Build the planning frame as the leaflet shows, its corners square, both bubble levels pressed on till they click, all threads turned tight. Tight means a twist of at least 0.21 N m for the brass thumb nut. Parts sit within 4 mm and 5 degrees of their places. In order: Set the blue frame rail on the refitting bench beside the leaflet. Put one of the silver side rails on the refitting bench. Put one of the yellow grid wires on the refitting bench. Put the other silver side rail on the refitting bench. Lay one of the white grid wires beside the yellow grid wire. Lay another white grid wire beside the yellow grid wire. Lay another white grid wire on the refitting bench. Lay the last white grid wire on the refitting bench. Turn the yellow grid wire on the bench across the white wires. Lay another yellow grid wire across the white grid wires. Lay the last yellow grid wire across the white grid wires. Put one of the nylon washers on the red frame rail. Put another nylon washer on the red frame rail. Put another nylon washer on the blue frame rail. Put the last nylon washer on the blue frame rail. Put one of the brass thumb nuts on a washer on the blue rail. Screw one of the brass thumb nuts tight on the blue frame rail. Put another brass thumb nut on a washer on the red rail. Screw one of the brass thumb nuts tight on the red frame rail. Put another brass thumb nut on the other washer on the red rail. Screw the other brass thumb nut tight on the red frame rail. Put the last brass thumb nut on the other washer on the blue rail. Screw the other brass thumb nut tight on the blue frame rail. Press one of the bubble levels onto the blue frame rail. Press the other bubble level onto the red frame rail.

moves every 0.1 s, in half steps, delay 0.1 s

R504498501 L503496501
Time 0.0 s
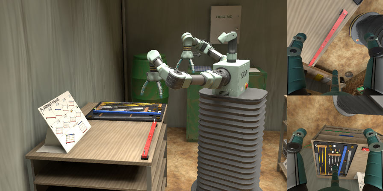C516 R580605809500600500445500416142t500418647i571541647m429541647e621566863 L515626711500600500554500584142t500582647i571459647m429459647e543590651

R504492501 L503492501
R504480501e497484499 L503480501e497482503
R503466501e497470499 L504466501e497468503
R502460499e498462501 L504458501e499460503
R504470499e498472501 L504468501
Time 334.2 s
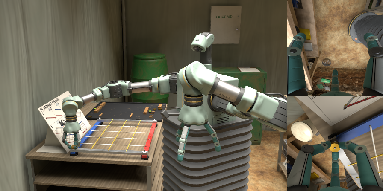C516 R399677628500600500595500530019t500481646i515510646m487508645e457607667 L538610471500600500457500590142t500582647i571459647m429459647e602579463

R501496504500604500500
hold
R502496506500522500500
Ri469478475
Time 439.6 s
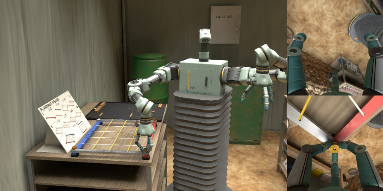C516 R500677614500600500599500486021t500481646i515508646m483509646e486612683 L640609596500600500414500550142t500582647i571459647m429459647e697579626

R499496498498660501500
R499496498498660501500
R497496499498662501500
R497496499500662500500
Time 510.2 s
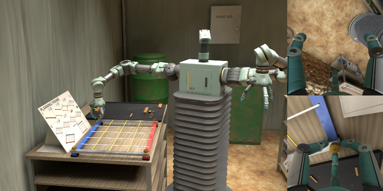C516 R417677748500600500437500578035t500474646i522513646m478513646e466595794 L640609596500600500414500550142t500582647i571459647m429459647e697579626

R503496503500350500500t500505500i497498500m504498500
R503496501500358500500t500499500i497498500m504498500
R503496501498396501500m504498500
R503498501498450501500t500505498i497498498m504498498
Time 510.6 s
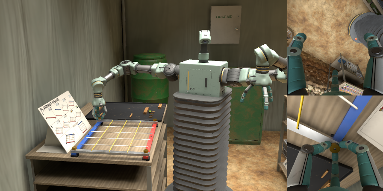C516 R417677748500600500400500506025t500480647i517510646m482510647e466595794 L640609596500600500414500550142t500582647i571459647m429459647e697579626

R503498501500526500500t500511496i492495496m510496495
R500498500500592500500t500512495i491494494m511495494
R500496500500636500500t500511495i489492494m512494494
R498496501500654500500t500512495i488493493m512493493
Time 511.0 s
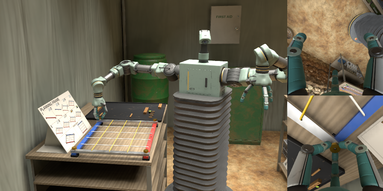C516 R417677748500600500400500501022t500481646i516509646m483510646e466595794 L640609596500600500414500550142t500582647i571459647m429459647e697579626

R498496501500660500500t500513494i486492492m514492492
R498496501500660500500t500515493i484491491m516490491
R499496503501660502500
R499496503501660502500i484491491
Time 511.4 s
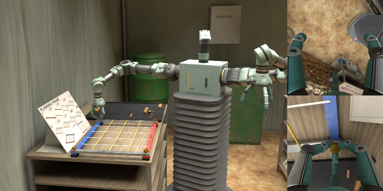C516 R417677748501600500436501577021t500481646i516508645m484510646e466595794 L640609596500600500414500550142t500582647i571459647m429459647e697579626

R499496503501660502500
R499496503501662502500
R501496504500662500500
R501496504500662500500
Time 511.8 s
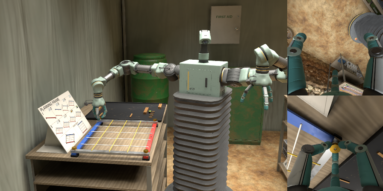C516 R417677748500600500519500598021t500482646i516508645m483510646e466595794 L640609596500600500414500550142t500582647i571459647m429459647e697579626

R501496504500660500500
R501496504500660500500e500510500 Le499500498
R503496503500660500500i483492491m516489490
R503496501500662500500
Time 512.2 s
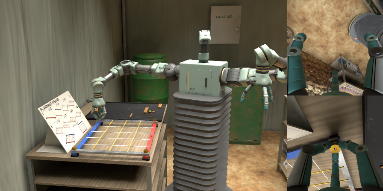C516 R417677749500600500588500547021t500482646i516508645m484510646e466595794 L640609596500600500414500550142t500582647i571459647m429459647e697579626

R503496501502662499500
R503496501502662499500
R504496501502662499500
R504496501500662500500
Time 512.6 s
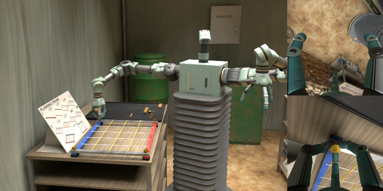C516 R417677749500600500592500460021t500482646i516509646m484510646e466596794 L640609596500600500414500550142t500582647i571459647m429459647e697579626

R504496501500660500500
R504496499500660500500
R502496499500660500500
R502496499500662500500
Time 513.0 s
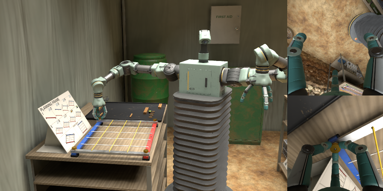C516 R417677749501600500527500404021t500482646i516509646m484510646e466596794 L640609596500600500414500550142t500582647i571459647m429459647e697579626

R502496499500662500500
R501496497500654500500
R501496497500612500500
hold
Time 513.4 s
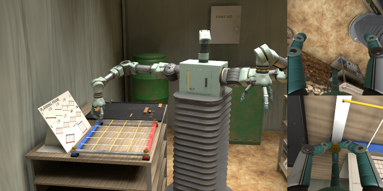C516 R417677749501600500434501424021t500482646i516509646m484510646e466596794 L640609596500600500414500550142t500582647i571459647m429459647e697579626

hold
hold
hold
hold
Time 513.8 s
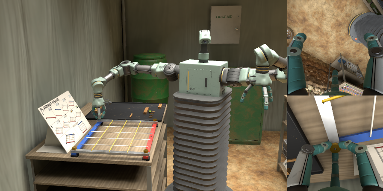C516 R417677749501600500422501437021t500482646i516509646m484510646e466596794 L640609596500600500414500550142t500582647i571459647m429459647e697579626

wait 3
Re501510502 Le499500498
hold
hold
Re501512502 Le499500498
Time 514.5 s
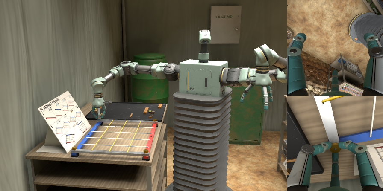C516 R417677749501600500422501437021t500481646i516509646m484510646e466597794 L640609596500600500414500550142t500582647i571459647m429459647e697579626

hold
hold
Re503508501
Re503508501
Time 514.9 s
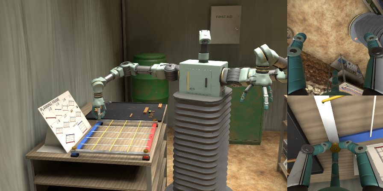C516 R417677749501600500422501437021t500481646i516509646m484510646e466598795 L640609596500600500414500550142t500582647i571459647m429459647e697579626

Re501514502 Le499500498
hold
hold
Re500512500 Le499500498
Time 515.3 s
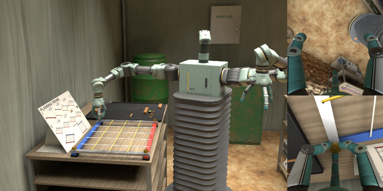C516 R417677749501600500422501437021t500481646i516509645m484510646e466599795 L640609596500600500414500550142t500582647i571459647m429459647e697579626

hold
hold
Re502504499
Re502504499
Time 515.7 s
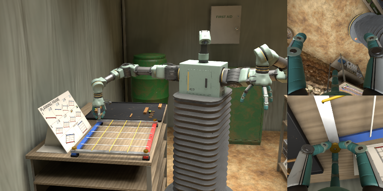C516 R417677749501600500422501437021t500481646i516509645m484510646e467601795 L640609596500600500414500550142t500582647i571459647m429459647e697579626

hold
Re502504499
Re502504499
Rt501515493i484491491m516489491e502504499
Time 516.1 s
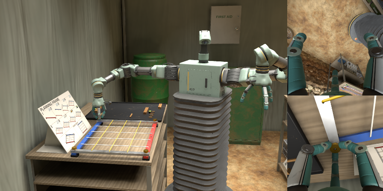C516 R417677749501600500422501437021t500481646i516509645m484510646e467601795 L640609596500600500414500550142t500582647i571459647m429459647e696579626

Re502504499
Re502504499
Re502504499
Re502504499
Re502504499
Re502504499
Re502504499
Re502504499
Re502504499
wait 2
Rt501513494i486492493m514491493
R500494500t500506497i494497497m506496497
Rt500499500i501500500m499500500
R501492502501492502500t500498500i502501500m499501500
R503494501501452502500t500498500i502502500m497502500
R503494501500404500500t500497500i503502500m497502500
R503496503500364500500t500496499i504503500m496502500
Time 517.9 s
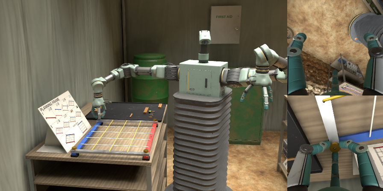C516 R417677748500600500426500433026t500478647i518510646m482511646e467601796 L640609596500600500414500550142t500582647i571459647m429459647e697579626

R503498501500346500500t500496500
R503498501500340500500
R503498501500340500500i502501501
R501498502500340500500
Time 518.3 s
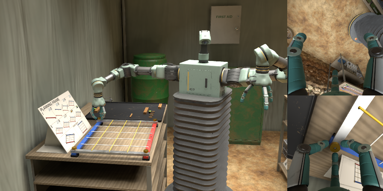C516 R417677749500600500495500400035t500474646i522512646m478513646e467600796 L640609596500600500414500550142t500582647i571459647m429459647e697579626

R501498502500340500500
R501498502500340500500
R503496501500338500500
R503498501500338500500
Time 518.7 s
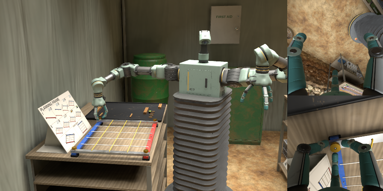C516 R417677749500600500581500442036t500474647i523513647m478513646e467600795 L640609596500600500414500550142t500582647i571459647m429459647e697579626

R503498501500338500500
R501498502500340500500
R500498500500340500500e499506498 Le499500498
R500496500500340500500
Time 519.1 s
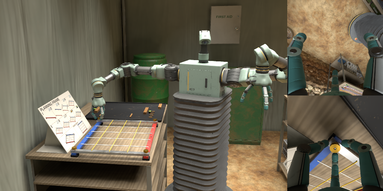C516 R417677749500600500599500517036t500474647i523513647m478513646e467600795 L640609596500600500414500550142t500582647i571459647m429459647e697579626

R502496499498340501500
R503496501500340500500
R503498501500340500500
R503498501500338500500
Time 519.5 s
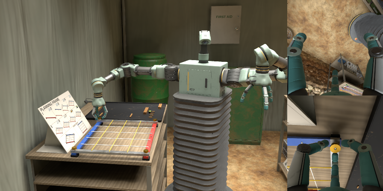C516 R417677749500600500540500592036t500474647i523513647m478513646e467600795 L640609596500600500414500550142t500582647i571459647m429459647e697579626

R502498499500338500500
R503498501500340500500
R502498499500340500500t500504500i496498500m503499501
R503498501498340501500t500511500i490495500m509495501
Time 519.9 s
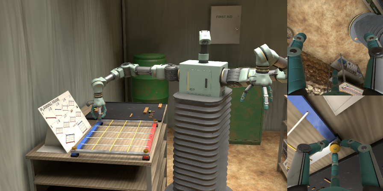C516 R417677749500600500463500593036t500474647i523513647m478513646e467600795 L640609596500600500414500550142t500582647i571459647m429459647e697579626

R503498501498340501500t500507497i490495496m508495496
R503498501500340500500t500502500i497499500m503498500
R503496501500348500500t500506498i494495497m509496497
R503496501500388500500t500517493i481487489m521489489
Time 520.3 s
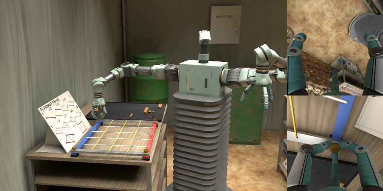C516 R417677749500600499405500530024t500480646i516511646m482509646e467599795 L640609596500600500414500550142t500582647i571459647m429459647e697579626

R503496501500444500500t500526485i470480477m531483477
R503496501500522500500t500528483i468478474m533481474
R502496499500584500500m531481475e499508498 Le499500498
R502496499500626500500i470478475m531481476
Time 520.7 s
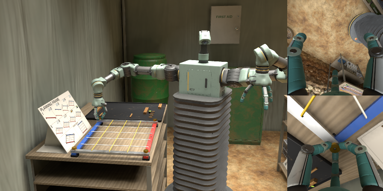C516 R417677749500600500400500493019t500482646i514510646m486510646e467599795 L640609596500600500414500550142t500582647i571459647m429459647e697579626

R502496499500642500500m530480476
R502496499500648500500
R502496499500650500500t500525486i472480478m527481480
R502496499500650500500t500519490i478484484m521484486
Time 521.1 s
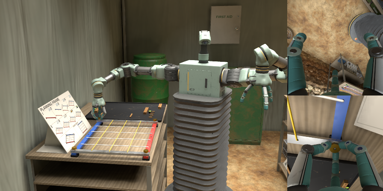C516 R417677749500600500424500565019t500482646i515510646m486510646e467600795 L640609597500600500414500550142t500582647i571459647m429459647e696579626

R502496499500650500500t500522488i475482481m524482483
R502496499500650500500t500525486i472480478m527481479
R502496499500650500500t500528484i470478475m530479476
R500496500501650502500
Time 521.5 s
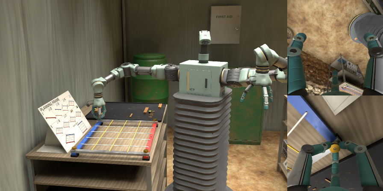C516 R417677749500600500486500599020t500482646i515510646m485510646e467600795 L640609596500600500414500550142t500582647i571459647m429459647e696579626

R500496500501650502500
R500496500501648502500
R500496500500648500500
R500496500500650500500
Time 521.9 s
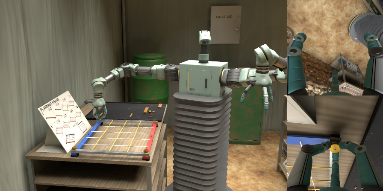C516 R417677749500600500564500577019t500482646i515510646m486510646e467600795 L640609596500600500414500550142t500582647i571459647m429459647e696579626

R500496500500642500500e499508498 Le499500498
R501496502500604500500
R501496502500558500500
Ri470478474m528478476
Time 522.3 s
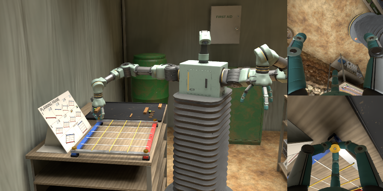C516 R417678749500600500599500511019t500482646i515509646m486510646e467600795 L640609596500600500414500550142t500582647i571459647m429459647e696579626

hold
R501496502501502502500
hold
hold
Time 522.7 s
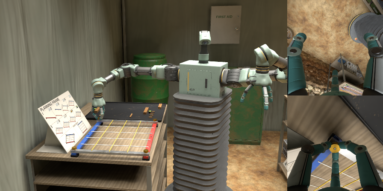C516 R417678749501600500600499501019t500482646i515509646m486509646e467601795 L640609596500600500414500550142t500582647i571459647m429459647e696579626

hold
hold
R500496500500544500500m528478477
R500496500500588500500
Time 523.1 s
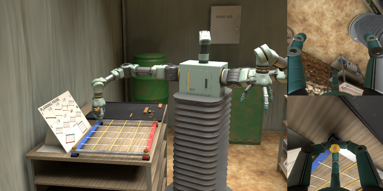C516 R417678749500600500600500497019t500482646i515509646m486509646e467600795 L640609596500600500414500550142t500582647i571459647m429459647e696579626

R502496499500626500500
R500496500500632500500
R500496500500598500500
R500496500500556500500t500526485i472479478m524479481
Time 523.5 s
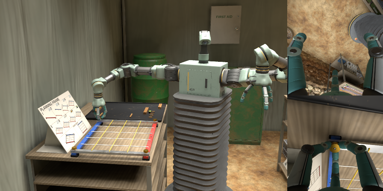C516 R417678748500600500581500441019t500481646i515509646m486509646e467600795 L640609596500600500414500550142t500582647i571459647m429459647e696579626

Rt501527484i471479476m525479480
Rt501528483i470478475m526478478
hold
Rt501528483
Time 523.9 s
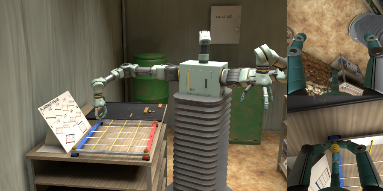C516 R417678748500600501570500429019t500481646i516508646m486509646e466600795 L640609596500600500414500550142t500582647i571459647m429459647e696579626

R501496502500524500500
R501496502500566500500
R501496502498608501500t501528483i469479475m525477479
R501496502498632501500
R501496502500618500500t501523487i475482481m518480485
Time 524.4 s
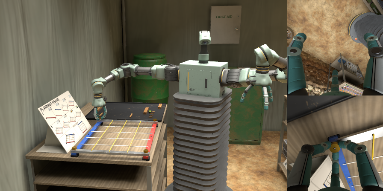C516 R417678748501600500549500413019t500481646i516508646m486509646e466600795 L640609596500600500414500550142t500582647i571459647m429459647e696579626

R501496502500578500500t501524487
Rt501526485i471482478m521478482
Rt501530482i468481475m524476479
Rt501529482m523476479
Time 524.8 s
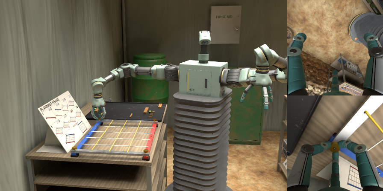C516 R417678748500600500499500400020t500481646i517507646m487509646e466600795 L640609596500600500414500550142t500582647i571459647m429459647e697579626

Rt501529482
R503496503500506500500t501529482i468482475
R503496503500528500500
R503496501500556500500t501529483m522475480
